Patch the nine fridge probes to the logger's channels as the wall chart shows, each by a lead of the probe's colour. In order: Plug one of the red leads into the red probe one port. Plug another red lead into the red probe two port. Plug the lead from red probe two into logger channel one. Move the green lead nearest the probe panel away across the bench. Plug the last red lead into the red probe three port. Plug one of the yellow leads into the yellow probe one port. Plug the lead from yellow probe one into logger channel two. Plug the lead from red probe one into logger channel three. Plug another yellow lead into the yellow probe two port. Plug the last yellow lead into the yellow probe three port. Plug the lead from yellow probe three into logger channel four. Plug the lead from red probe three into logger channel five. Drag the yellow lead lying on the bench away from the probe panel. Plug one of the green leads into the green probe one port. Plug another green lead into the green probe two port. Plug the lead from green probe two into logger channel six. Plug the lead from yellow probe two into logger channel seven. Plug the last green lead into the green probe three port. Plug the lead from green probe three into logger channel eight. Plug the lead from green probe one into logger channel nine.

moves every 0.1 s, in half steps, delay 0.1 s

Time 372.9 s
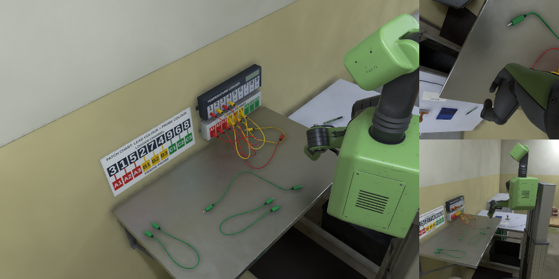C540 R593730504563531571450586506009t518530606i518564608m506544574r490541566e644695475

hold
R497506519504510501500
R494514540507522504500
R487520563513534506500
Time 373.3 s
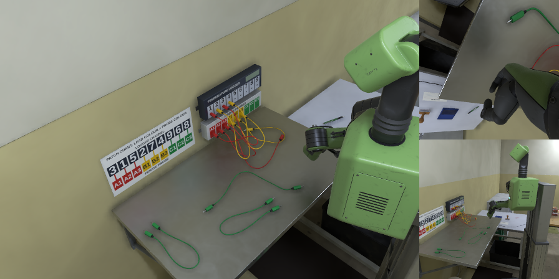C540 R592732508568530567450586512009t518530606i518564608m506544574r490541566e641696476

R485522577516542509500
R487520584518548510500
R488516586519552512500
R488512583518552513500
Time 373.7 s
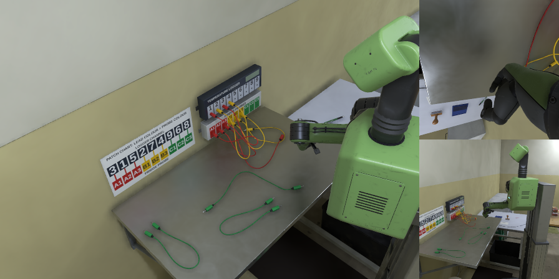C540 R590736524585528544453579539009t518530606i518564608m506544574r490541566e630700481

R491510580518552513500
R493506574518552513500
R495504570515552513500
R494502561515552513500
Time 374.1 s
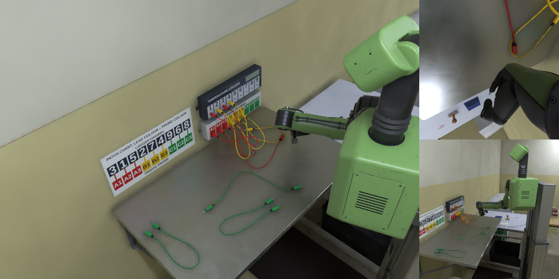C540 R589738539594533512467569564009t518530606i518564608m506544574r490541566e616700487

R495500557515552513500
R495498551514552512500
R494498546512554513500
R492498536511554512500
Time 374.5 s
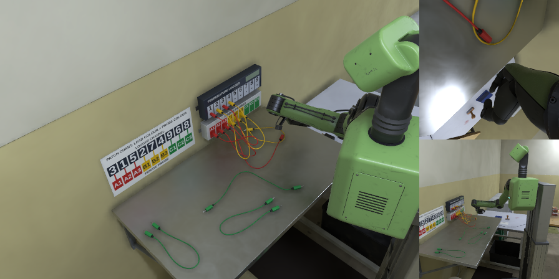C540 R588738549589542479490561579009t518530606i518564608m506544574r490541566e603697494

R492496530509554511500
R489496522508554509500
R487496515506554511500
R482494505505554510500
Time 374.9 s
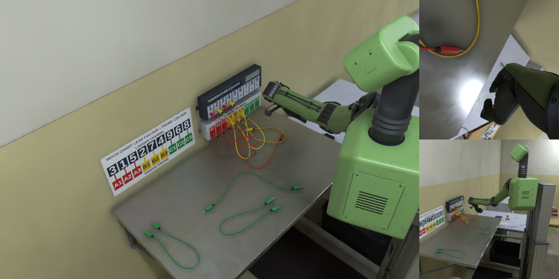C540 R585738552570550449518557580009t518530606i518564608m506544574r490541566e590690500

R477494499503554508500
R471494488500554506500
R466492478499556504500
R458490469496556502500
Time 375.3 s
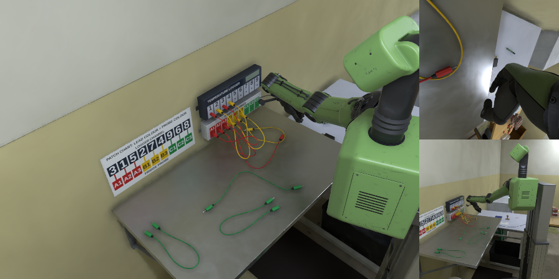C540 R578737549542552426546558567009t518530606i518564608m506544574r490541566e578680504

R452490461497556497500
R451492459502554491500
R455496466509552487500
R463500475516550482500
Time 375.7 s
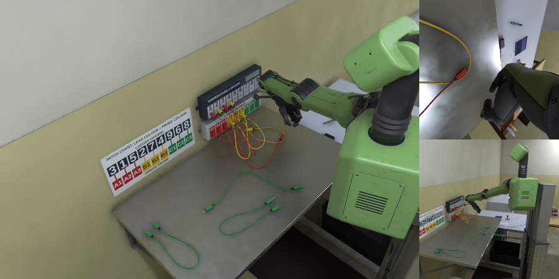C540 R567735541513552416571554544009t518530606i518564608m506544574r490541566e568669506

R469504484520548477500
R475508489524544476500
R480510496525544474500
R484510500528542474500
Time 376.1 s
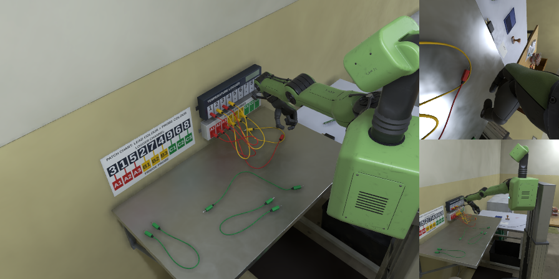C540 R561737539495565424591534524009t518530606i518564608m506544574r490541566e564665506

R487510502529542473500
R490512502529542473500
R492512503529540473500
R493510505529540473500
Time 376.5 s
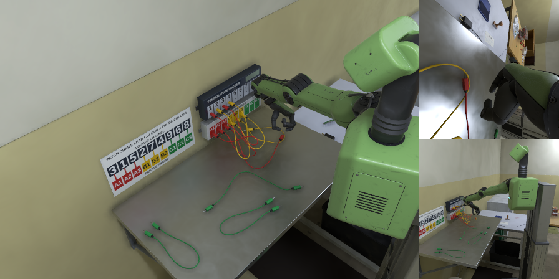C540 R558740541490581442599513500009t518530606i518564608m506544574r490541566e562666505

R493510505531540474500
R496508505531540474500
R497508503531540474500
R497508503530538475500
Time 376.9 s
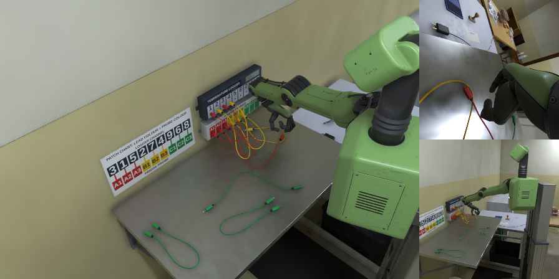C540 R558743543493593465596497472009t518530606i518564608m506544574r490541566e560667504

R499506502527534478500
R499504502520528483500
R500502500515520486500
R500500500508510494500
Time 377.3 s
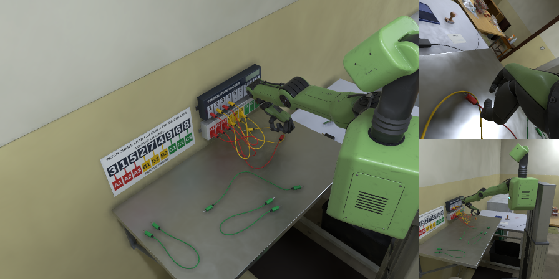C540 R557744544500598481587491452009t518530606i518564608m506544574r490541566e559667503

hold
hold
hold
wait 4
R510504519510498498500
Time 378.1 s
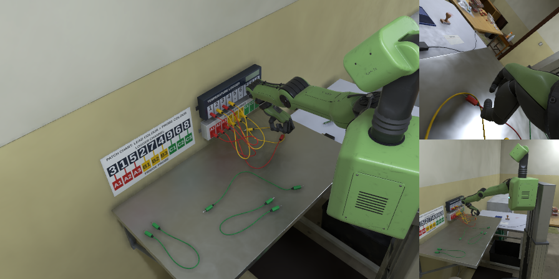C540 R558744544500598482587491451009t518530606i518564608m506544574r490541566e559667503

R521508540520496496500
R532508560531494495500
R537504570539490495500
R537496567542486494500
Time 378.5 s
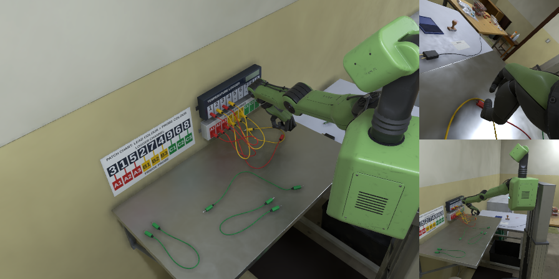C540 R563745554503600498588496453009t518530606i518564608m506544574r490541566e567678502

R534486559545482494500
R524478545544478496500
R516472530542476497500
R507468514540472497500
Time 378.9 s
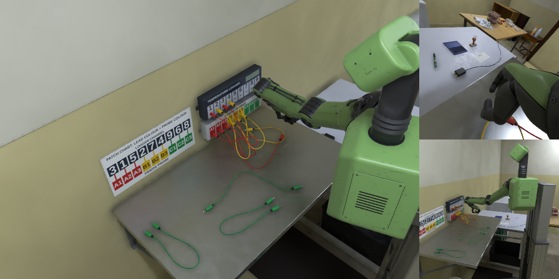C540 R569742566505596529594505466009t518530606i518564608m506544574r490541566e583690499

R501464498538468499500
R492462479534466501500
R485462463530464502500
R479464442527460503500
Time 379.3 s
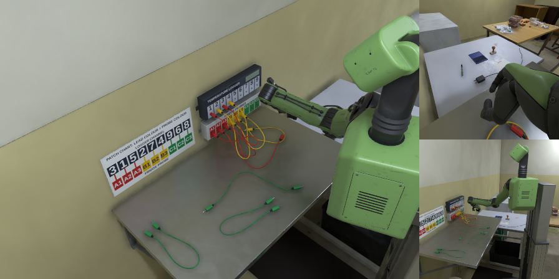C540 R568734565496584553599511490009t518530606i518564608m506544574r490541566e602697494

R477464426523458504500
R476466415519458506500
R479470412513460506500
R483478426506470505500
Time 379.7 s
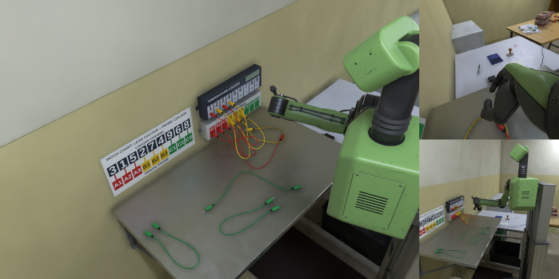C540 R563726550475575562597513522009t518530606i518564608m506544574r490541566e619697489

R488486447503480503500
R493494472500490503500
hold
R497500500
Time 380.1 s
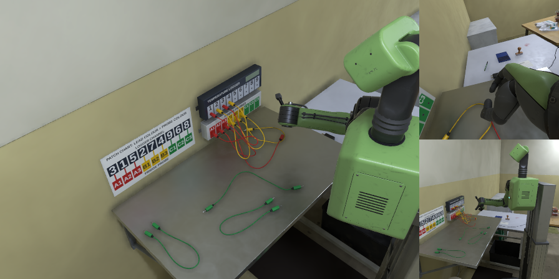C540 R561724540466572560593515535009t518530606i518564608m506544574r490541566e624697488

R499500502500500500500
R500498500
R500488500e500488500
R500474500e500474500
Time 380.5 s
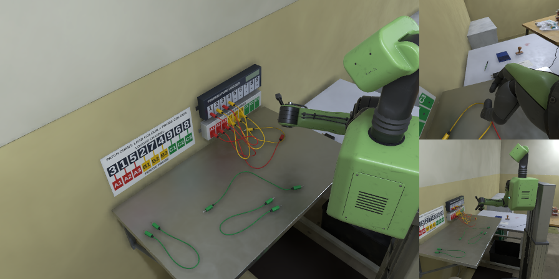C540 R561723540466573560593515535009t518530606i518564608m506544574r490541566e624696488

R500460500e500460500
R500458500e501456498
R500464500e501462498
R501480498e501478498
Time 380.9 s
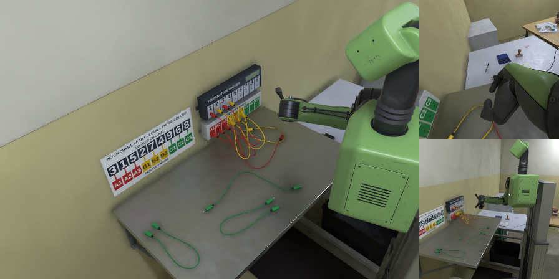C540 R561715541466572560593515535009t518530606i518564608m506544574r490541566e624688488

hold
hold
hold
B500500507
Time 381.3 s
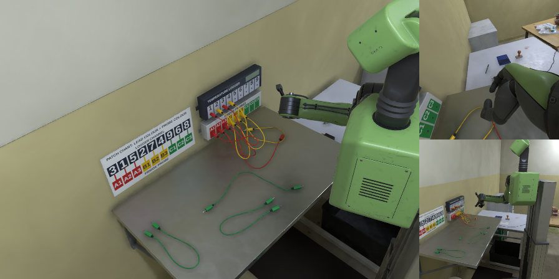C540 R561714540466573560593515535009t518530606i518564608m506544574r490541566e624687488

B500500521
R497498500 B500500536
B500500539
R496500499 B500500529
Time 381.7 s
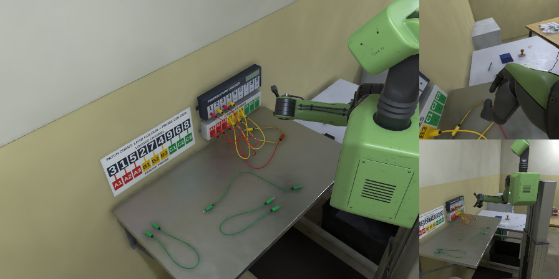C540 R551714538462572557590515541009t518530606i518564608m506544574r490541566e615687490

hold
R504500499
hold
hold
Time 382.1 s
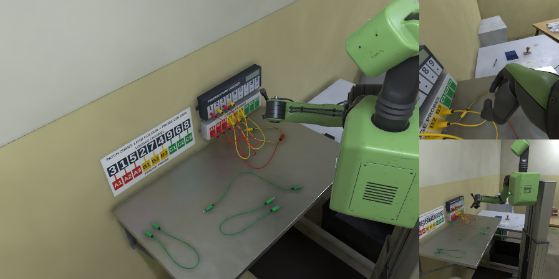C540 R545714536460573556589515544009t518530606i518564608m506544574r490541566e613687491

hold
hold
R502516490496508504500
R505534482493516510500
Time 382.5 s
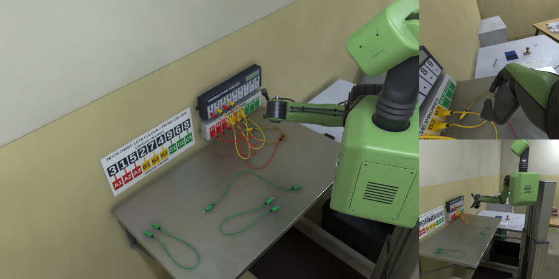C540 R545714536460573556589515544009t518530606i518564608m506544574r490541566e613688490

R505554470488526514500
R504570463484532515500
R504580469481536509500
R505582479481536504500
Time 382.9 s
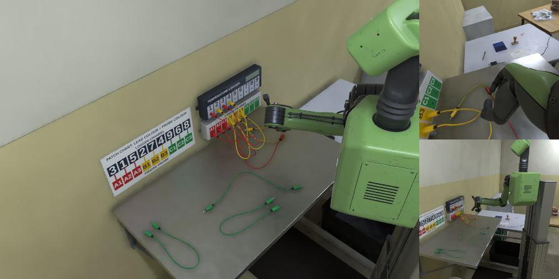C540 R547727530464575556593527523009t518530606i518564608m506544574r490541566e608696482

R505566493485528498500
R504548502489518494500
R503524503
R500508500499502499500
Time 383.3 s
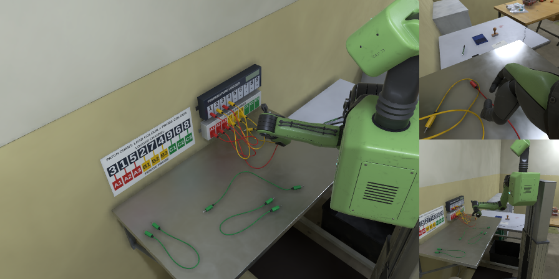C540 R548739529476581554596527503009t518530606i518564608m506544574r490541566e602700478

hold
R499498499500500500500
R500500503
R504508516499508496500
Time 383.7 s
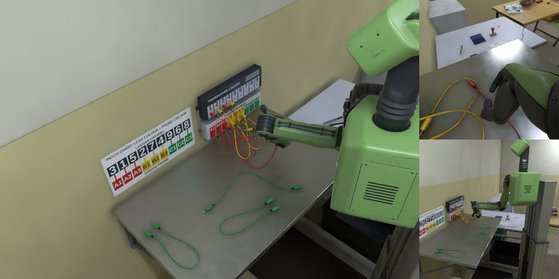C540 R548740529476581554596527503009t518530606i518564608m506544574r490541566e602700478

R510516534498516491500
R515524552495524486500
R522528562492532483500
R526528560488536481500
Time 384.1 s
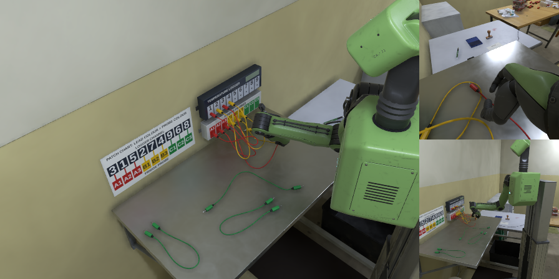C540 R551744537489584554598520490009t518530606i518564608m506544574r490541566e593699482

R529526552485536481500
R525524536482532484500
R519522521481528488500
R510520507482520492500
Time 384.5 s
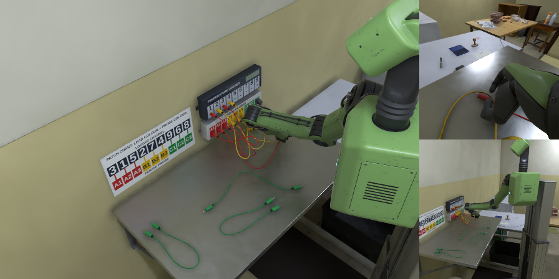C540 R557750547512589543593505464009t518530606i518564608m506544574r490541566e578693487

R504518502486512497500
R501520499
R500522497497502503500
R500516497
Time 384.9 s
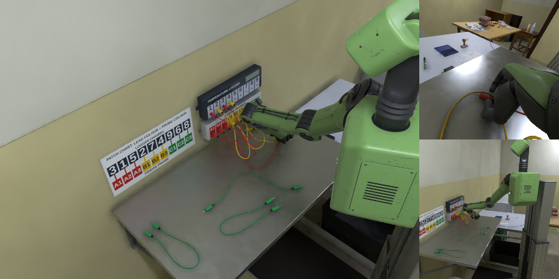C540 R559754547517592534590499457009t518530606i518564608m506544574r490541566e572690488

Rt499504500i500496500
Ri501495500
Rt500504500i501495500
Rt500501500i500495500
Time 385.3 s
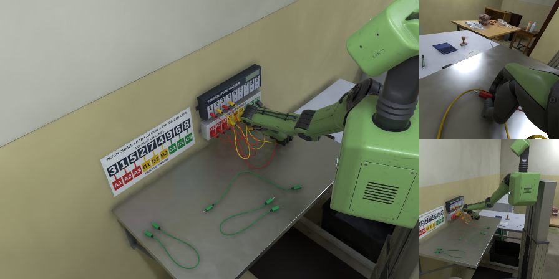C540 R558756547517593534590500456004t517533606i518561608m506544574r490541566e571690488

Rt500497500i500495500
Ri501494499
Ri501494499
Ri501494499
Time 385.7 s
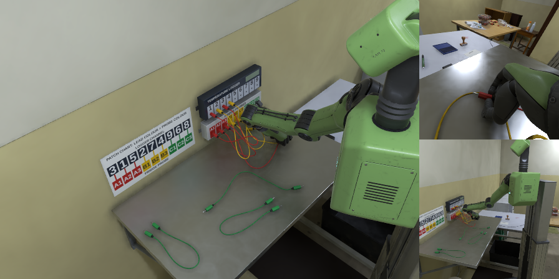C540 R558756547517593534590500456005t517530606i519557609m506544574r490541566e571690488

Ri501494499
Rt500503499i500497497
Rt500508497i501493495m500500498r500500498
Rt501512495i502489492m500500497r500500497
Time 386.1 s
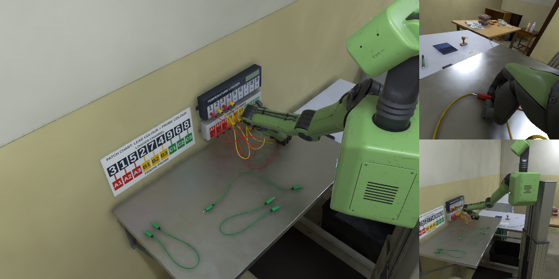C540 R558755546517592534590500456004t518531607i518555609m506544574r490541566e571690488

Rt501511495i503487492m500500497
Rt501511494m500500497r500500497
Ri501487492m500500497r500500497
Rm500500497
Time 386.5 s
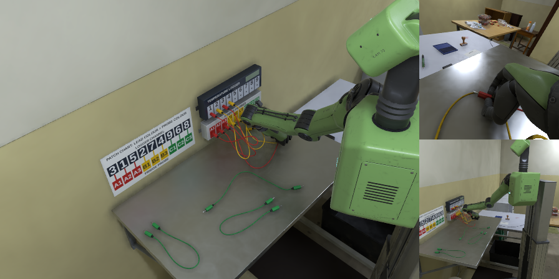C540 R558755547517592534590500456001t518533607i518555609m506544570r490541562e571690488

R500500500t500511494i503486492m500500497r500501497
hold
Rm500500497r500501497
hold
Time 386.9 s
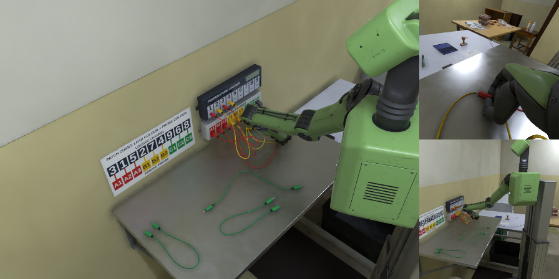C540 R558755547517592534590500456001t518533607i518555609m507544567r490542559e571690488

Rm500500497r500501498
hold
hold
Rt500510494i502488492m500501500
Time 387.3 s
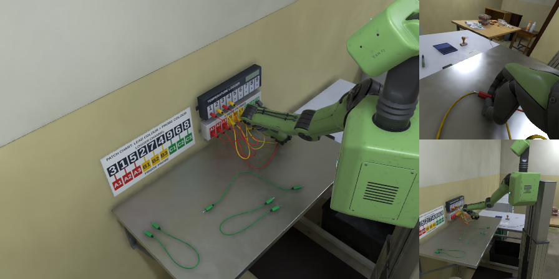C540 R558755547517593534590500456001t518533607i518555609m507544563r490543556e571690488

Rt500505498i501496496m500500504r500499504
Rt499499500i499505498m500501507r500499505
R500500500t499497500i497508499m500501508r501497507
Rt499496499i498509499m500500506r500498507
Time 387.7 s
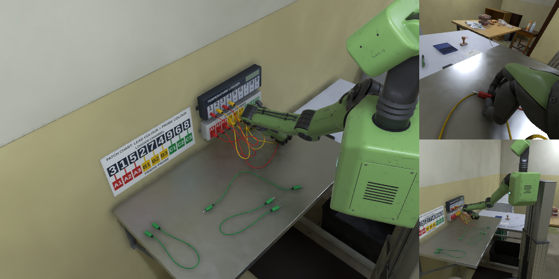C540 R558755547517593534590500456005t518532607i519560608m507545570r490541561e571690488

R500500500i499505500m500499504
Rt500499500
Ri500499500
R500492500
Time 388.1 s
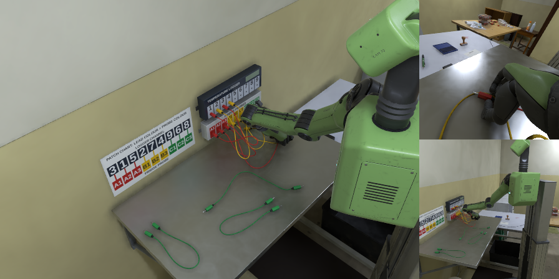C540 R558756547517593534590500456010t517529607i518565608m507544574r490540566e571690488

R500480500501498499500
R500474500504496499500
R500478500508494500500
R496482496514488503500
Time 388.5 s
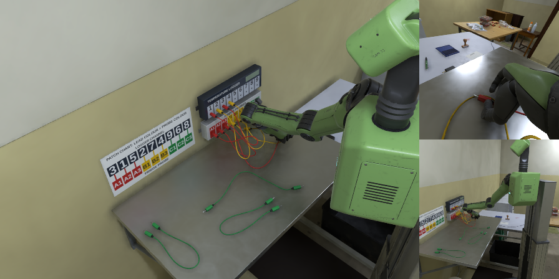C540 R558751547516591538591501459009t517529607i518564608m507544574r490540566e575691488

R490480490518482508500
R484476477519474512500
R475470464519466515500
R471466451516462518500
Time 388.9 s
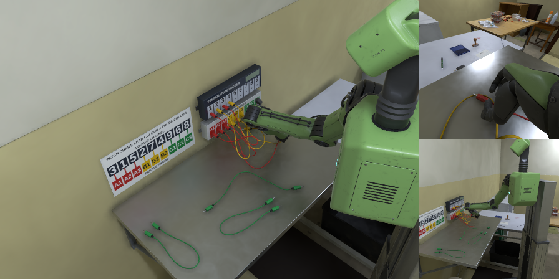C540 R554746543501586551596513477009t517529607i518564608m507544574r490540566e588697484

R470464441513462520500
R475466441511468517500
R482474451507476513500
R489484467502484509500
